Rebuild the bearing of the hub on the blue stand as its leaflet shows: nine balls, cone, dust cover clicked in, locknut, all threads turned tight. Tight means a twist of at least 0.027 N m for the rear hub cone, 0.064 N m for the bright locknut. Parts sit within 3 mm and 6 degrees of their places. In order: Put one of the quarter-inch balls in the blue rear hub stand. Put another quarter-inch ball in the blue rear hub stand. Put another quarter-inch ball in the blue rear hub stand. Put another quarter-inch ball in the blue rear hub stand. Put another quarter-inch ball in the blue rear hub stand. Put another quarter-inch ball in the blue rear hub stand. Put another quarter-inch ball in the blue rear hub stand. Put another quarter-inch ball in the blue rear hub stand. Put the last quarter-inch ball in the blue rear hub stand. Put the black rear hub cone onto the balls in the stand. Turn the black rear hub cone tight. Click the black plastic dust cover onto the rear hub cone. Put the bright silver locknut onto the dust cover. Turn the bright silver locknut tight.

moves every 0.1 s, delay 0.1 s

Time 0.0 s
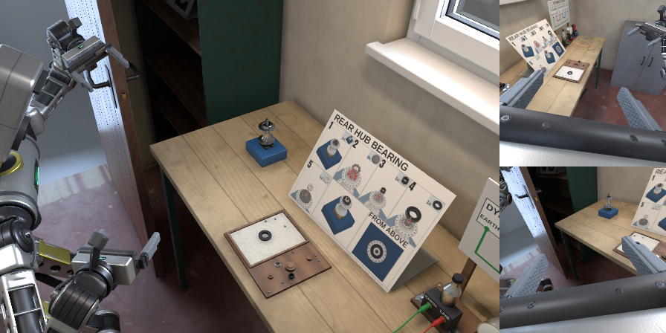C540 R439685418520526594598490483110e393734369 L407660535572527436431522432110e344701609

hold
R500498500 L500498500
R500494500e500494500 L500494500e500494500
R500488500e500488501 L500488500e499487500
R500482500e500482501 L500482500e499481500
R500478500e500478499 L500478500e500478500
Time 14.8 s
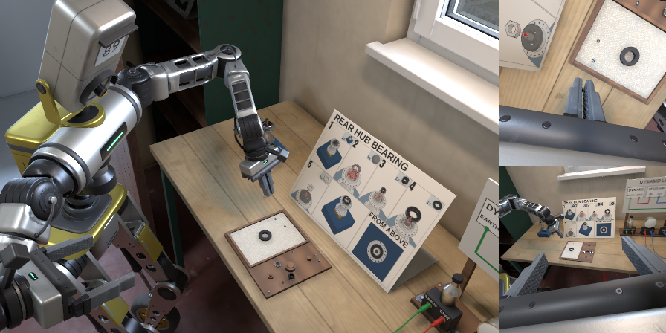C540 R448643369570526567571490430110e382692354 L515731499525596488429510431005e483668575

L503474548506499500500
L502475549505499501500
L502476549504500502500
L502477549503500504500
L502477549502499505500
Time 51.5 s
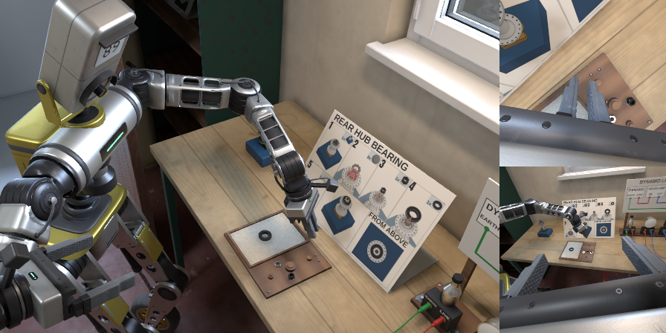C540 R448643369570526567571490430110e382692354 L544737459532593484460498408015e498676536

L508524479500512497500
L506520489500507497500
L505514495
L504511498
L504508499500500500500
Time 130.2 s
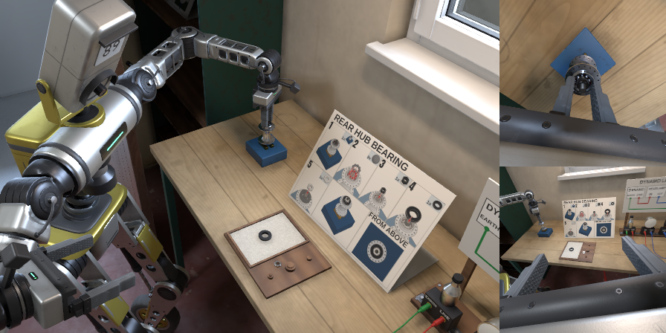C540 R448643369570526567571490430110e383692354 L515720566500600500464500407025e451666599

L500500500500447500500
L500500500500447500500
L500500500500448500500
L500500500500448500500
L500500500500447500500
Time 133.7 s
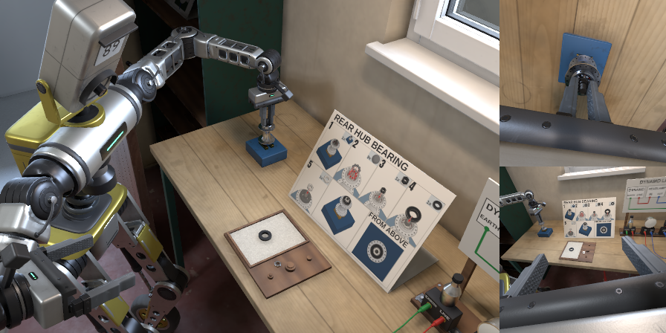C540 R448643369570526567571490430110e383692354 L515720566500600500408500462015e451666599

L500500500500552500500
L500500500500552500500
L500500500500552500500
L500500500500551500500
L500500500500551500500
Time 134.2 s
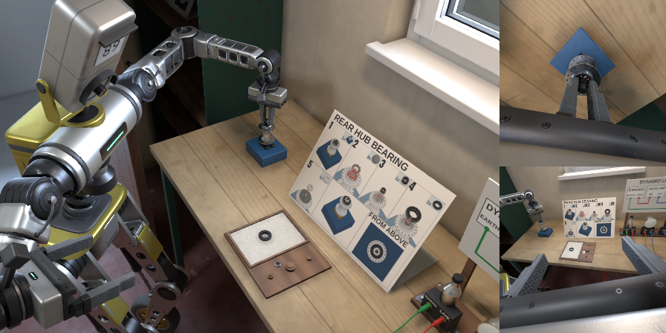C540 R448643369570526567571490430110e383692354 L515720566500600500417500556015e451666599

L500500500500552500500
L500500500500552500500
L500500500500552500500
L500500500500548500500
L500500500500530500500
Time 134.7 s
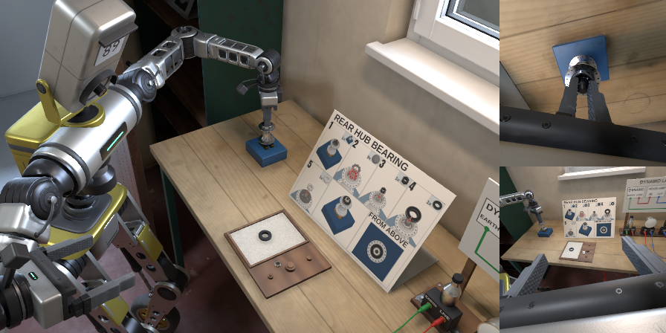C540 R448643369570526567571490430110e383692354 L515720566500600500501500600016e451666599

L500500500500511500500
hold
hold
L500500500500500500531
hold
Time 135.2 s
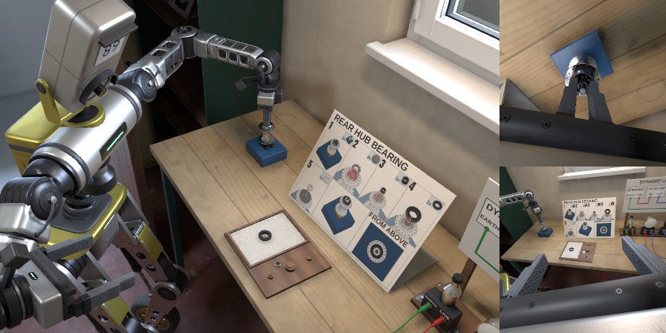C540 R448643369570526567571490430110e383692354 L515720566500600500518500598018e451666599

hold
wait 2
L500497500
L499492500
L500487500
L500484499500499500500
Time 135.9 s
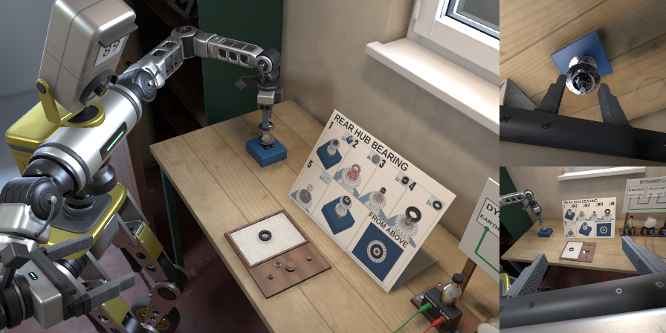C540 R448643369570526567571490430110e383692354 L515719566500600500518500598047e451666599

L501483492500493497500
L501483482499487494500
L501491467498484492500
L500501455497484491500
L500508449497484491500e519527489
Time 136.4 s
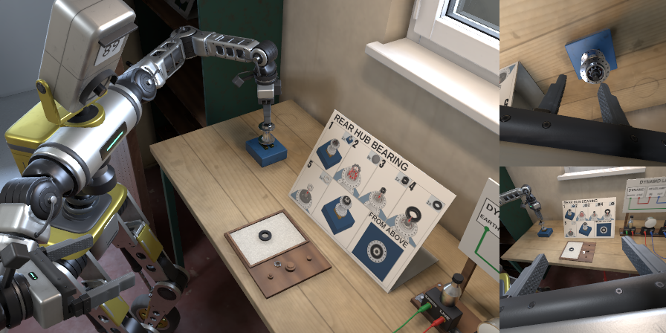C540 R448643369570526567571490430110e383692354 L516711558508600499502501600047e452667599

L500511448496483492500
L500512447496483494500
L500512447496484495500
L500512448495484496500e530528467
L498513448495484498500e529517468
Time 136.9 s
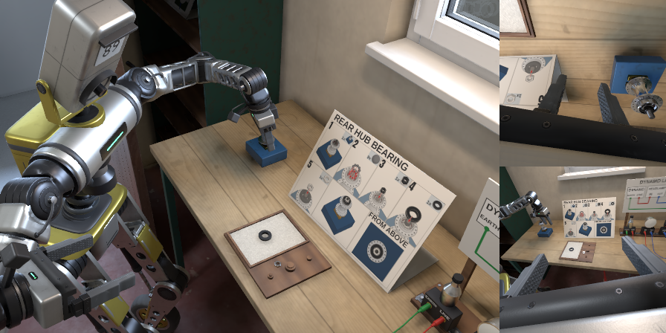C540 R448643369570526567571490430110e383692354 L516716529522597498472509595047e466686588

L497513448496484500500e530508467
L498514448496484502500e530506463
L497515449496484504500e528504461
L496517450496484506500e525501460
L496518451497484507500e522499459
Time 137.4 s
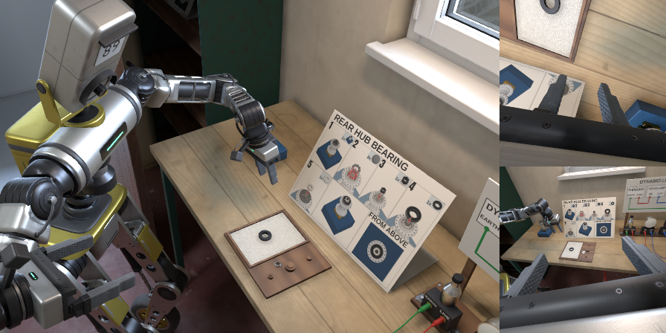C540 R448644369570526567571490430110e383693354 L514724500522598498444514581047e483692568

L496521452498484508500e518502457
L496525456498484508500e511510458
L496527462499484508500e505514462
L497525475499484508500
L498521487500485508500
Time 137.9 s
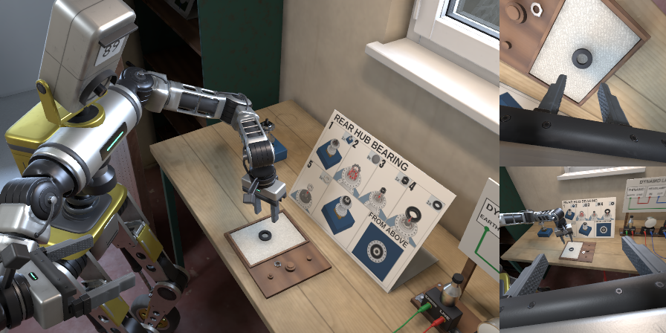C540 R448643369570526567571490430110e383692354 L512737476507600500420506560047e491695544

L498512496500490505500
L499504499
hold
hold
L500506500
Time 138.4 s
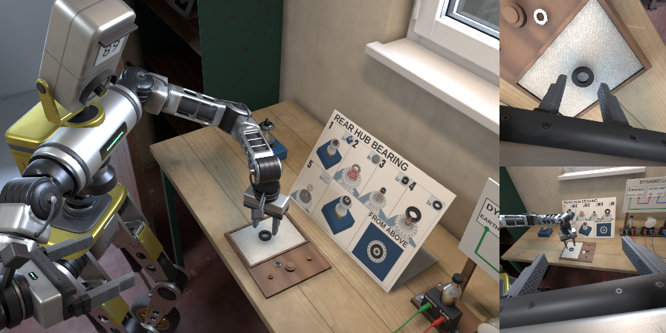C540 R448643369570526567571490430110e383692354 L512743472500600500412500547047e490698540

L500512500
L500513500
L500511500
L500508500
L500505500
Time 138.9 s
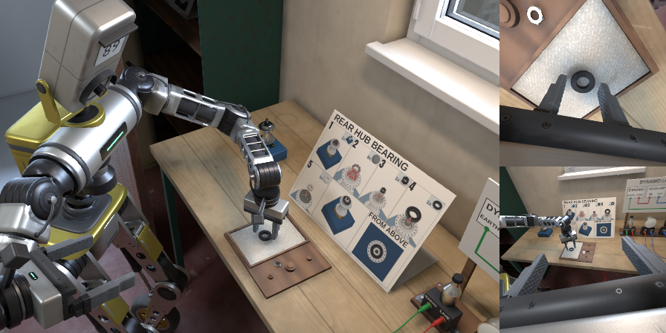C540 R448643369570526567571490430110e383692354 L512748472500600500412500547047e489700540

hold
hold
hold
L500500500500500500460
L500500500500500500460
L500500500500500500463
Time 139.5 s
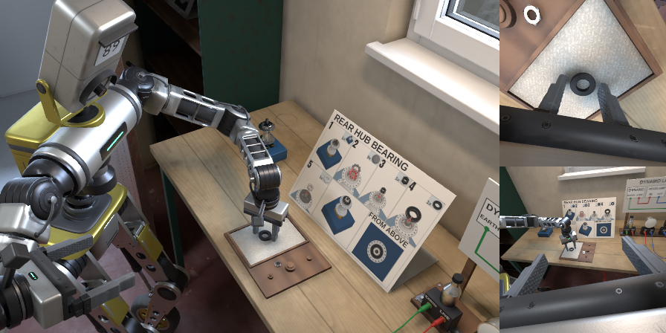C540 R448643369570526567571490430110e383692354 L512749472500600500412500547037e489700540

hold
L500499500
L500497500
L500488505499497498500
L502475514499492495500
L503468525499489493500
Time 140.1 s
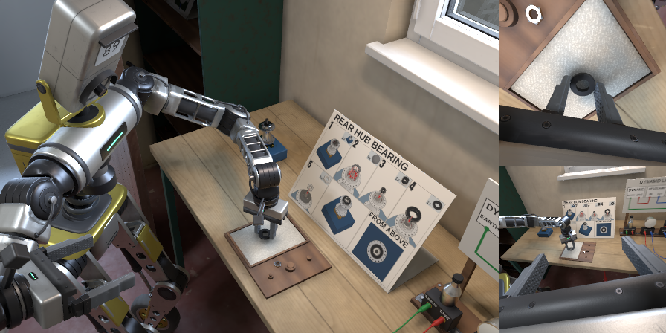C540 R448643369570526567571490430110e383692354 L512747473501600500411501545036e489699541

L504468536498488492500
L504472544498487491500
L504476548498487492500
L504478548497488493500
L504480549497488495500
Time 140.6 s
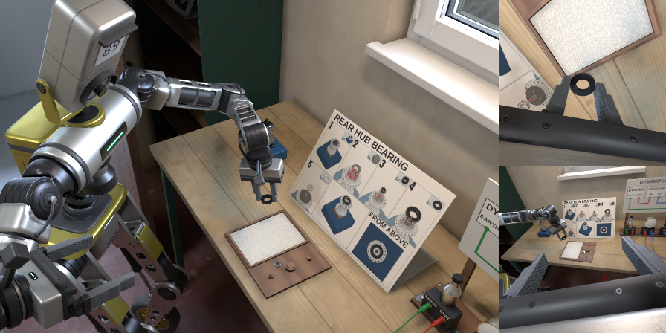C540 R448643369570526567571490430110e383692354 L514730493517598498404517524036e485693562

L503482550497488496500
L503483550497488497500
L502483550497488500500
L502483551498488502500
L502484551498488503500
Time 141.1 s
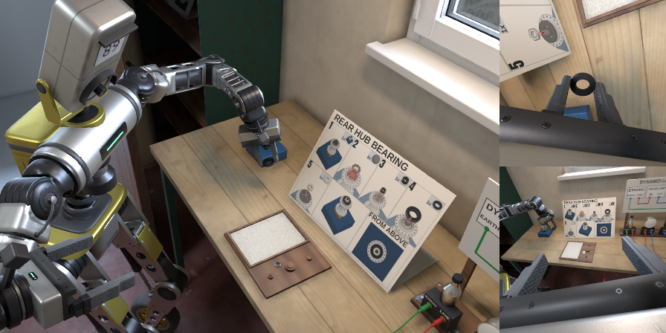C540 R448643369570526567571490430110e383692354 L515720521524597497403524500036e470681586

L501485551498488504500
L501485551498488506500
L501486552499488508500
L500489550500487509500
L500494548500487509500
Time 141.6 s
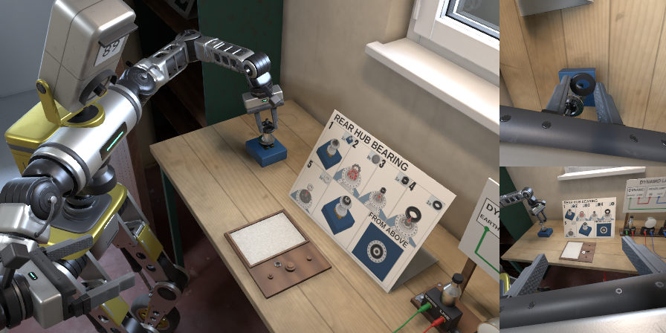C540 R448643369570526567571490430110e383692354 L516712549515599498404514477036e454667598

L499502538500488509500
L498511523501488508500
L499513510502490506500
L500507503
hold
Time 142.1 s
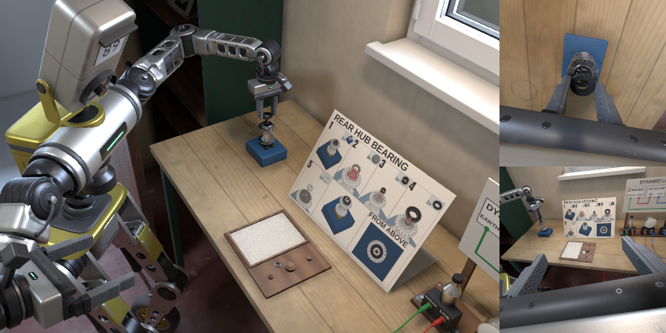C540 R448643369570526567571490430110e383692354 L515713566500600500411500455036e451665599

hold
hold
L500505500
L500510500
L500512500
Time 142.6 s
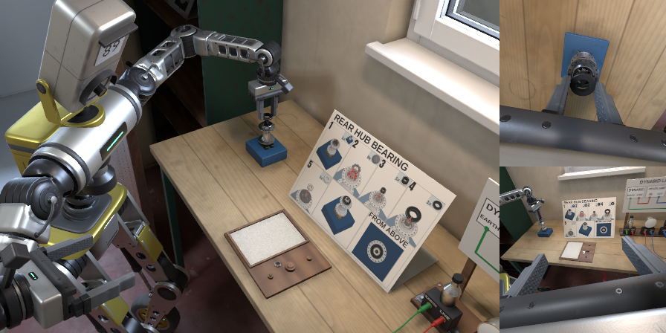C540 R448643369570526567571490430110e383692354 L515715566500600501411500455036e451665599

L500512500
L500510500499500500500
L500507500
L500506501
L500508501
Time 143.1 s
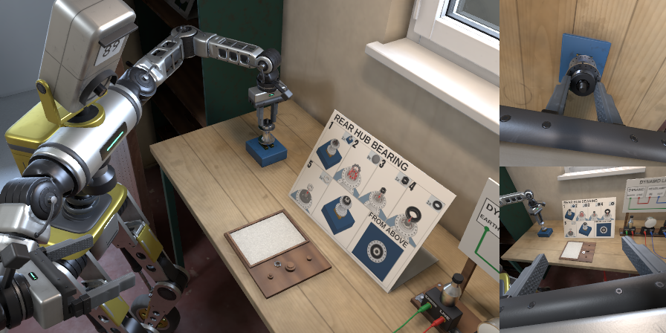C540 R448643369570526567571490430110e383692354 L515720566500600500411500455036e451665599

L499510501
L499511501
L499511501
hold
hold
L499503501
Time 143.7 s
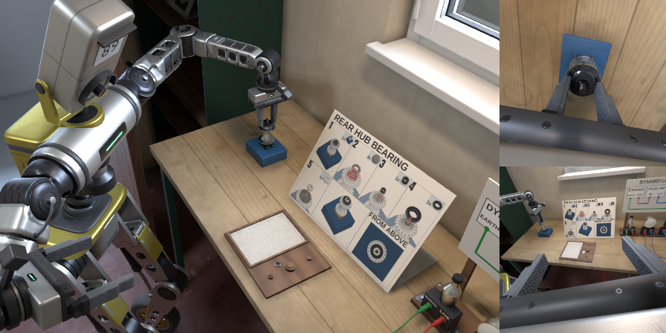C540 R447644369570526567571490430110e383693355 L515721566501600499411501455036e451665599

L499498501
L499497501
hold
hold
hold
L499497501501500501510
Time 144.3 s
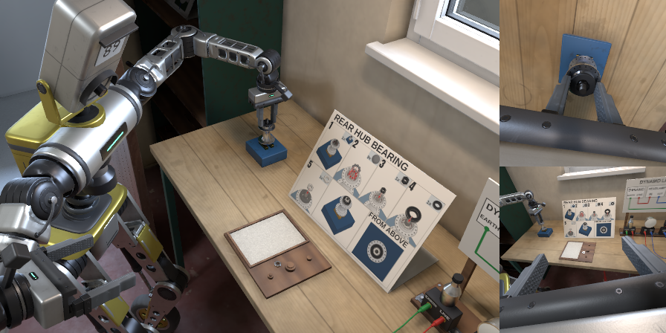C540 R448643369570526567571490430110e383692354 L515721566500600499411500455036e451665599

hold
L500498500
hold
L501498500
L500495500
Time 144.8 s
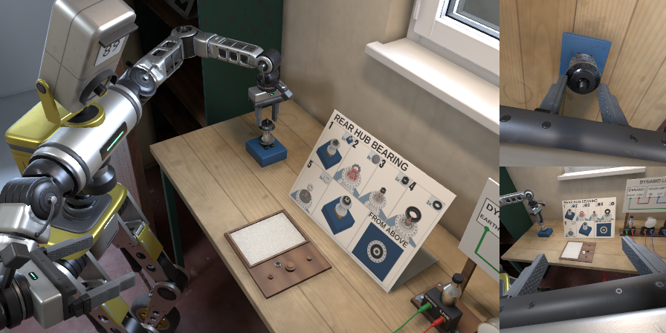C540 R448643369570526567571490430110e383692354 L515720566500600500411500455046e451666599

L500492500
L500488500
L500485495499500498500
L501483487499500496500
L502486475499499494500
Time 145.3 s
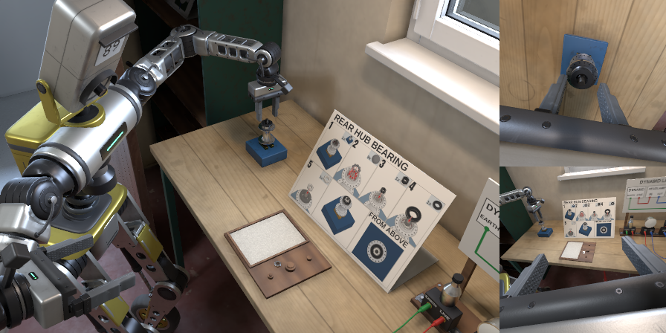C540 R448643369570526567571490430110e383692354 L515713565502600499411501455046e451665599

L504496460498499493500
L504504450498499493500
L504508448498499493500
L504510447498499493500
L503510447498499494500
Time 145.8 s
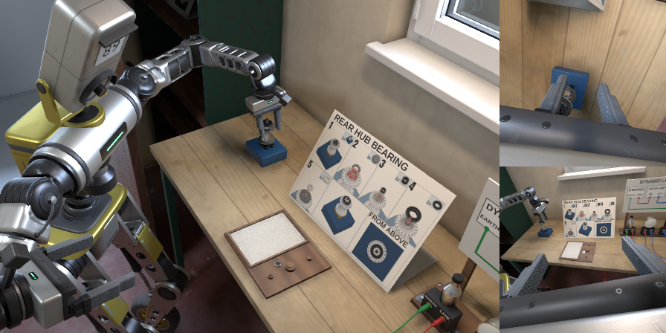C540 R448643369570526567571490430110e383692354 L517713541515599497413512453046e459672595

L503510448498499495500
L503510448498500495500
L502511448499500496500
L502510448499499498500
L502510448
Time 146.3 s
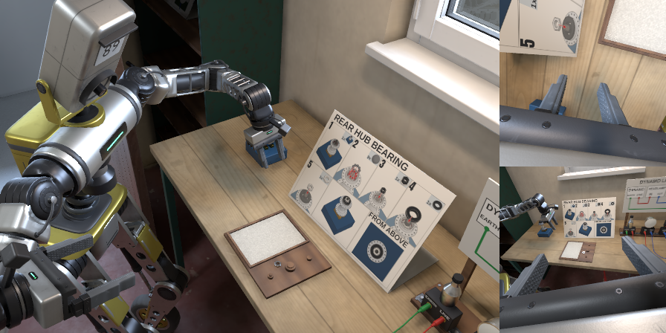C540 R448643369570526567571490430110e383692354 L519719512523597495415518451046e475686580

L502511448500499500500
L501512448500499501500
L501512449500499503500e520502456
L501513449500499504500e519495456
L501514449501500505500
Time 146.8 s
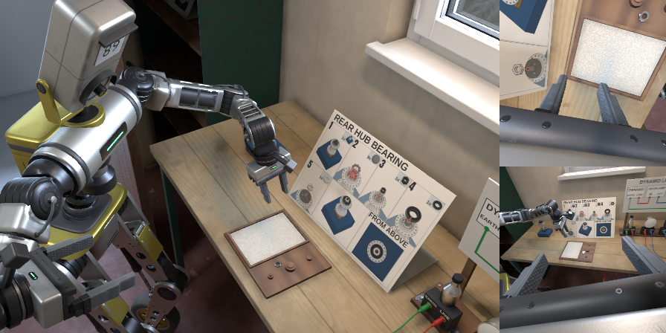C540 R448643369570526567571490430110e383692354 L520725483520598495415515449046e489693555

L500516450501500506500
L500517451501499506500
L500520453501499506500
L499524456501499507500
L499525466501499507500
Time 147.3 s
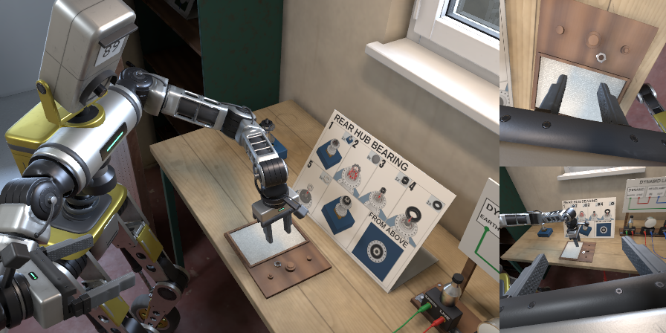C540 R448643369570526567571490430110e383692354 L520735456509600499415507448046e493693527

L499523480501500507500
L500516491500500505500
L500507498
hold
L500500500
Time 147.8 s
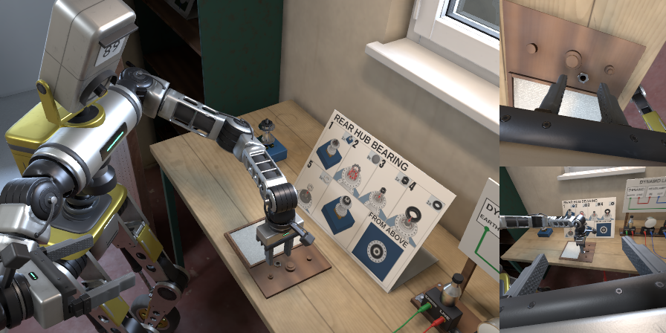C540 R448643369570526567571490430110e383692354 L519744448500600500415500448046e491694514

hold
L500504500500500500482
L500509500
L500513500
L500513500
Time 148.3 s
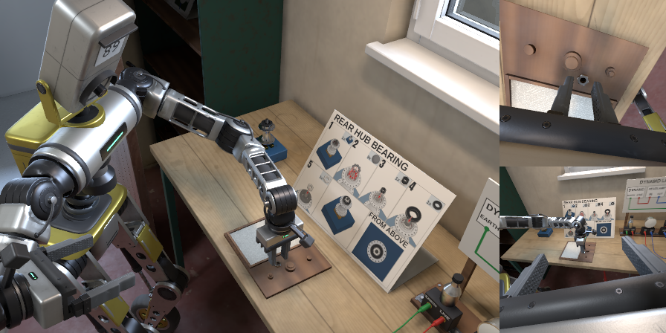C540 R448643369570526567571490430110e383692354 L519746448500600500415500448028e491695514

L500510500
L500506500
L499503500
hold
L500500500
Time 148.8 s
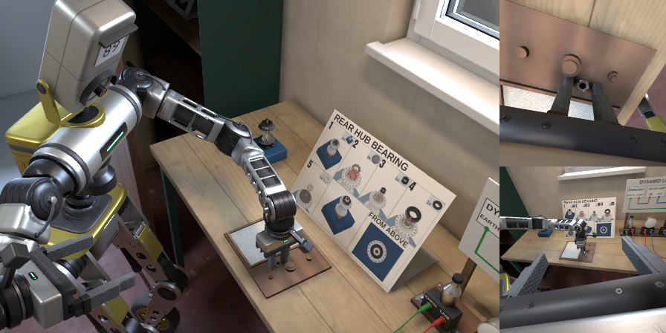C540 R448643369570526567571490430110e383692354 L519750448500600500415500448028e490697514

hold
hold
L500500500500500500482
hold
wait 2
L500497500500500500493
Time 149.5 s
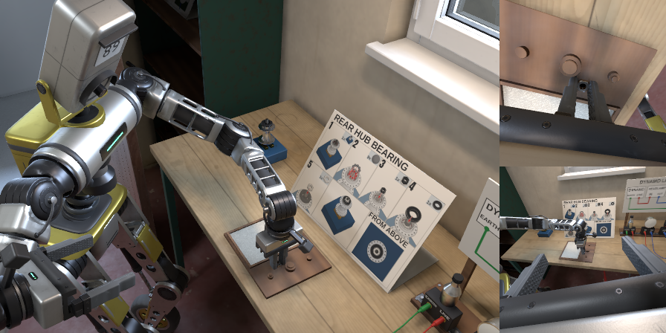C540 R448643369570526567571490430110e383692354 L519750448500600500415500448016e490697514

L500493500
L500489501500496500500
L501485504500488499500
L501483509499483498500
L500483515499482497500
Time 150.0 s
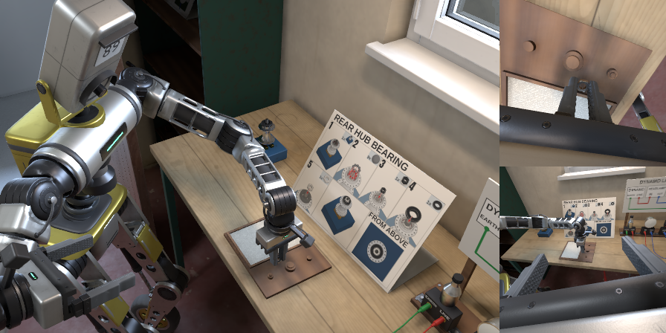C540 R448643369570526567571490430110e383692354 L519746449501600500419500441016e491695515

L500484519499482497500
L500485522499482497500
L500487523498482498500e499505523
L500488524498482498500e497506523
L500489525498481497500e499501525
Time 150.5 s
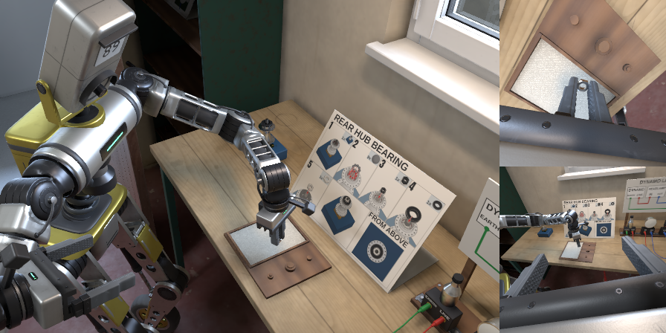C540 R448643369570526567571490430110e383692354 L519737459507600498445502417016e492696527

L500490525498482497500e502494528
L500491525498482498500e501493527
L500491525497482498500e499493527
L500491526497482498500e498492528
L500491526497482499500e496495526
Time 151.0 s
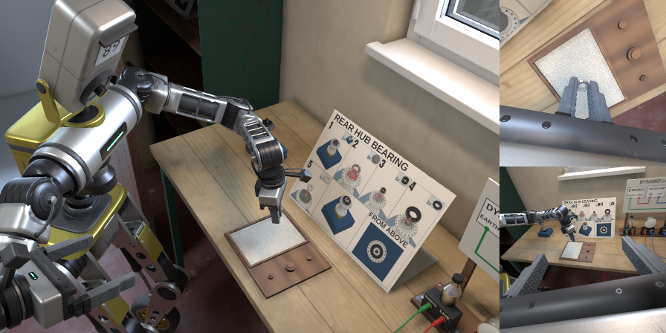C540 R448643369570526567571490430110e383692354 L519731473513599496477500403016e492694542

L500492526497482499500e494498524
L500493526497482499500
L500492526497482499500
L499492526497482499500
L499493526497482499500
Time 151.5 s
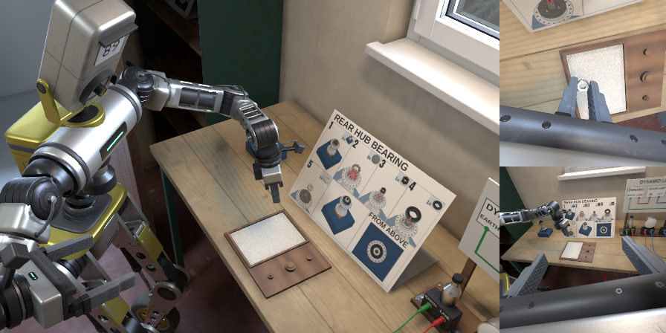C540 R448643369570526567571490430110e383692355 L519727488517598496512493401016e488693556

L500493527496482500500
L500493527496482500500
L499494527497482500500
L499494527497482500500
L500493527496482501500
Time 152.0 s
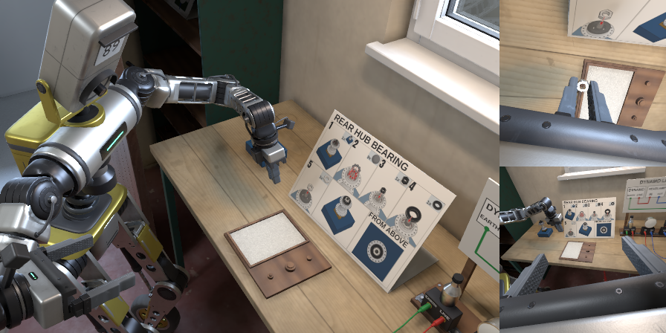C540 R448643369570526567571490430110e383692355 L519723503520598495545486412016e482691569

L499493526496483502500
L499494526497482502500
L499494527497482501500
L499493527497482502500
L499493527497482502500
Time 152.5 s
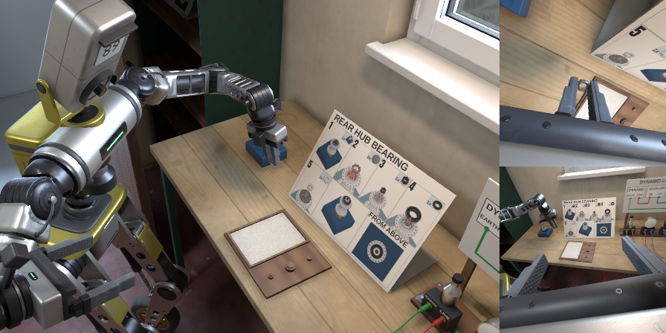C540 R448643369570526567571490430110e383692355 L518719517520598495572482433016e474687580

L499494527497482502500
L499494527497482503500
L499494527498482503500
L499494527498482503500
L499494527498482503500
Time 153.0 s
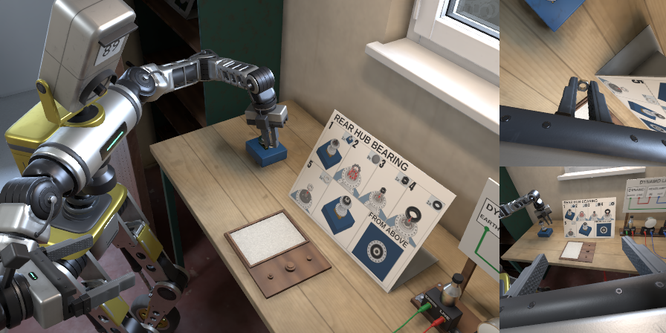C540 R448643369570526567571490430110e383692355 L518716532517599496591483463016e466681589

L498494527498482504500
L498494527498482504500
L498494527499482503500
L498495527499482503500
L499495526499482504500
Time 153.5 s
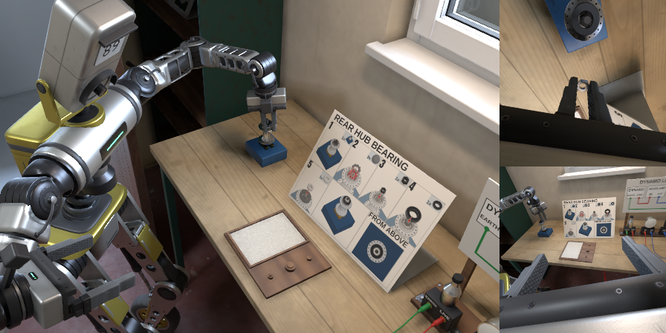C540 R448643369570526567571490430110e383692355 L517712547511599497599488498016e458673596

L499495527499482504500
L498498526500482503500
L498501523500482503500
L499504519500482504500
L499507514500482504500
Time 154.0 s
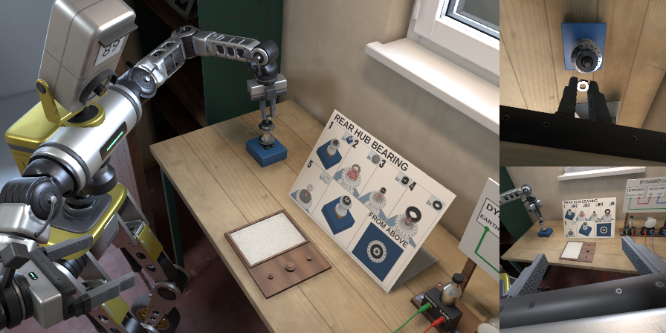C540 R448643369570526567571490430110e383692355 L516711562506600499595495532016e452666599

L499509509501482503500
L499508504501482502500
L499506501500486502500
L500503500500494501500
hold
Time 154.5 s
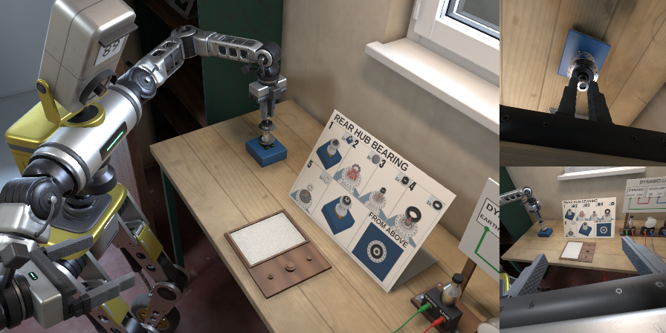C540 R448643369570526567571490430110e383692355 L515715566500600500579500561016e451666599

hold
L500501500
L500502500
L500504500
L500506500
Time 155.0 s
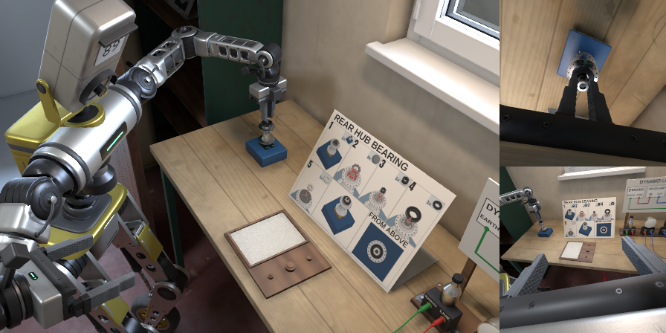C540 R448643369570526567571490430110e383692355 L516715566500600500579500561016e452666599

L500507500
L500507500
L500504500
hold
hold
L501502500500522500506
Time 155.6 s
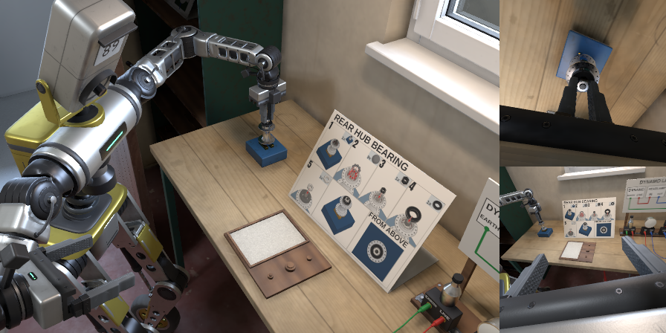C540 R448643369570526567571490430110e383692355 L515718566500600500579500561016e451666599

L501502500500545500500
L500502499500553500500
L500502499500553500500
L500502499500553500500
L500502500500554500500
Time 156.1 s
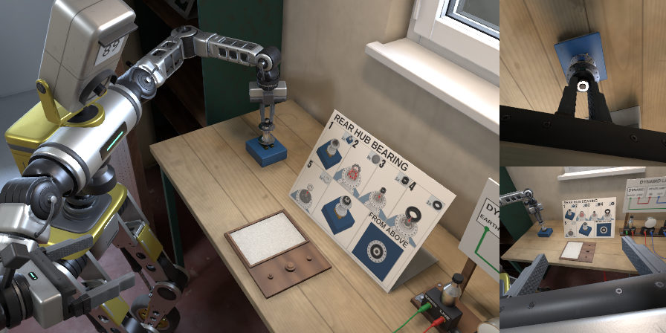C540 R448643369570526567571490430110e383692355 L515718566500600500600500493017e451666599

L500502500500554500500
L500502500500554500500
L500502500500554501500
L500502500500553501500
L500502500500553500500
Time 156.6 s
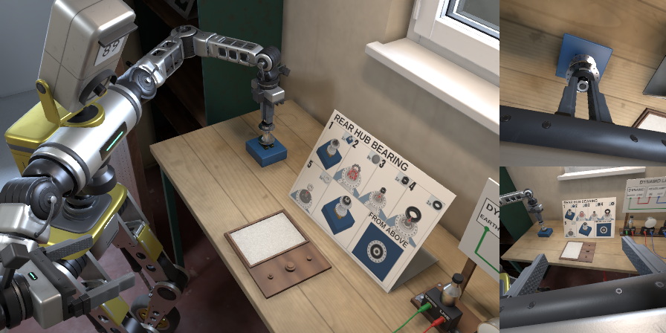C540 R448643369570526567571490430110e383692355 L515718566500600500547500412017e451666599

L500502500500554500500
L500502500500554500500
L500502500500554501500
L500502500500554501500
L500502501500553500500
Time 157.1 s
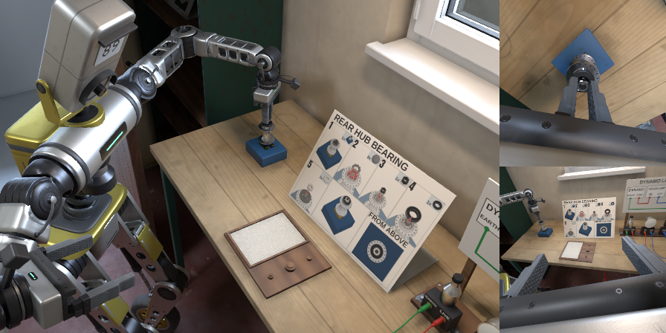C540 R448643369570526567571490430110e383692355 L515718566500600500450500413017e451666599

L500502501499553500500
L500502501500554501500
L500502501500554500500
L500502501500554500500
L500502501501553500500
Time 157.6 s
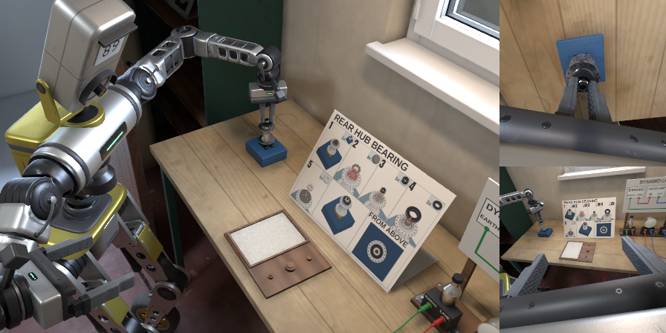C540 R448643369570526567571490430110e383692354 L515718566500600500400500496017e451665599

L501502501501553500500
L501502501500554500500
L501502501500554500500
L501502500501553500500
L501502500501553500500
